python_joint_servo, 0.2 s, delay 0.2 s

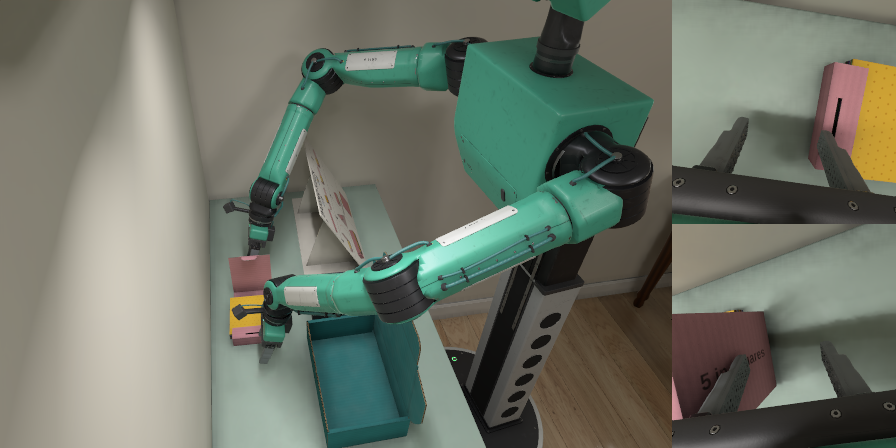R joints 74 45 -118 83 -107 27 63, 637 -290 78, 32 23 -92, -15 -95 -29, 72. L joints 72 2 -123 60 -108 41 65, 658 -22 41, 27 -9 -96, -18 -98 4, 70. Torso joints 895. Base. Camera 743 778 1114, -24 -72 -65, -95 30 2
right.servo_j([1.283, 0.780, -2.055, 1.445, -1.875, 0.473, 1.091])
right.gripper.move(0.072)
left.servo_j([1.254, 0.037, -2.152, 1.039, -1.882, 0.722, 1.139])
left.gripper.move(0.070)
torso.move(0.895)
base.move(0.000, 0.000, 0.000)

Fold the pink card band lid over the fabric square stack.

right.servo_j([1.249, 0.635, -2.115, 1.341, -2.077, 0.634, 1.281])
left.servo_j([1.246, 0.025, -2.160, 1.020, -1.883, 0.733, 1.136])
